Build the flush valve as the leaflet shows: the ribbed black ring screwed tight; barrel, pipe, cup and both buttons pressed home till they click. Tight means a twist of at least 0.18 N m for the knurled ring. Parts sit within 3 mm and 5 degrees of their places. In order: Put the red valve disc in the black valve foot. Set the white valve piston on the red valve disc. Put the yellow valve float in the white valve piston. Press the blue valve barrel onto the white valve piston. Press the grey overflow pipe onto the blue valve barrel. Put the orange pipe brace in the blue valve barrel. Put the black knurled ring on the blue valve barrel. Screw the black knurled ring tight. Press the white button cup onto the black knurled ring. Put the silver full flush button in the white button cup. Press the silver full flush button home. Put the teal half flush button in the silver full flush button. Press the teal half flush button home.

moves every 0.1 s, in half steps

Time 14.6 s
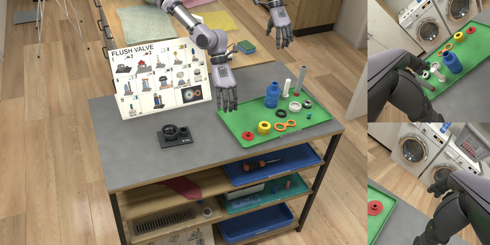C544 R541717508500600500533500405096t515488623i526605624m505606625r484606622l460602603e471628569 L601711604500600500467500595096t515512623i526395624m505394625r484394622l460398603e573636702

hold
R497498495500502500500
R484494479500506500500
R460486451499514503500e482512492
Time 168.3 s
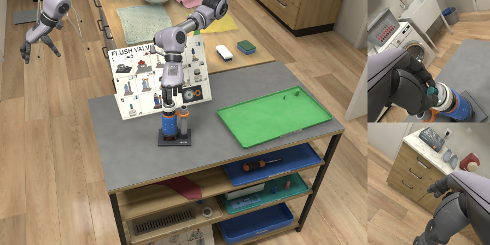C544 R364692540500600500405500467096t515488623i526605624m505606625r484606622l460602603e422640623 L486717507500600497509502600011t515467624i522438625m505442625r488457556l472459551e532669601

Lt500502500i500497500m500497500
Lm500497500
Li500499500m500497500r500500501l500500501
Lt500501500m500496500r500501505l500501504
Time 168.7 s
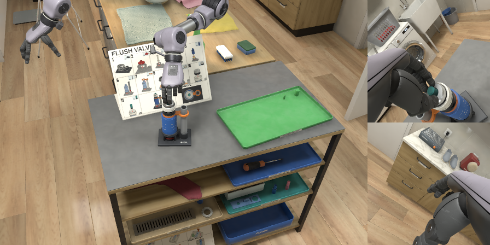C544 R364692540500600500405500467096t515488623i526605624m505606625r484606622l460602603e422640623 L486717507500600497509502600016t515469624i522436625m505439625r488457556l472459551e532669601

Lt500502500i500499500m500496500r500503506l501503506
L500498500t500503500r500503507l501502506
L500494500r500501505
L500480500503500501500r500500504l500500502
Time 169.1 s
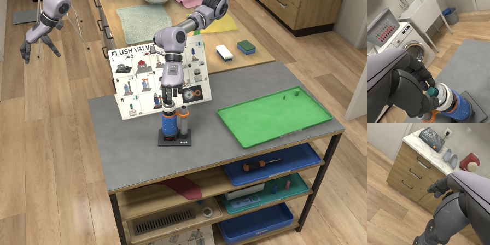C544 R364692540500600500405500467096t515488623i526605624m505606625r484606622l460602603e422640623 L486716507500600497509502600021t515471624i522435625m505435625r489461563l473462558e532669601

L500470496505500502500l500500502
L499478478
L500496466
L501512477
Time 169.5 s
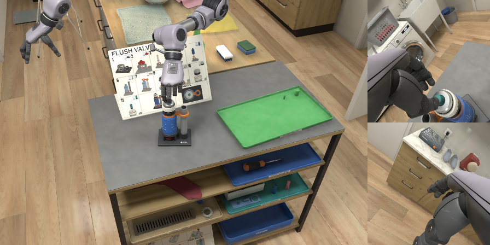C544 R364692540500600500405500467096t515488623i526605624m505606625r484606622l460602603e422640623 L486712503500600500509500600021t515471624i522435625m505435625r489460566l473462560e532669596

L502520495
L502518504
L504518507
Lt500500501
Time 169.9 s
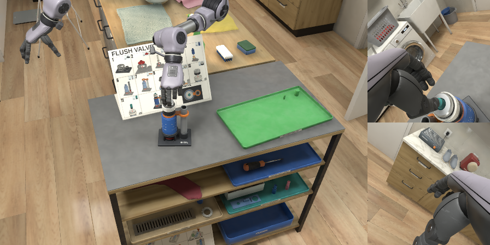C544 R364692540500600500405500467096t515488623i526605624m505606625r484606622l460602603e422640623 L486714502499600500509500600022t515472623i522435625m505435625r489460566l473462560e532669596

L504516507
L502500504
L500484500t500503501i500497500m500497500
L498468496t500504501
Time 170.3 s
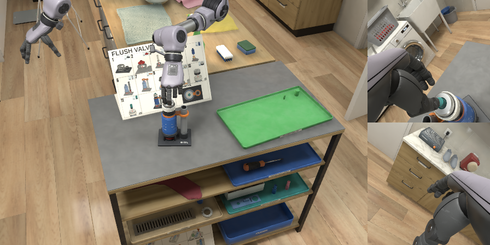C544 R364693540500600500405500467096t515488623i526605624m505606625r484606622l460602603e422640623 L486712502500600500509500600024t515473625i522433625m505434625r489460566l473462560e532669595

L498462496
L500478500
Lt500500499
hold
hold
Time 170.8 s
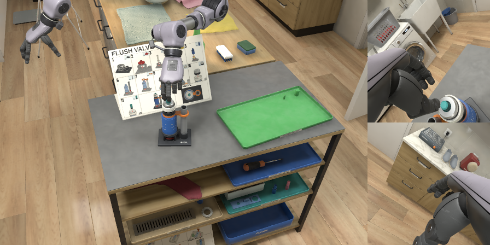C544 R364692540500600500405500467096t515488623i526605624m505606625r484606622l460602603e422640623 L486708502500600500509500600027t515474624i522432625m505432625r489460566l473462560e531669595

L508480507t500502500i500499500m500498500
L519456515t500505500i500495500m500495500
L535430527t500509500i501492500m500492500
L545412537t500511500i501490500m500490500
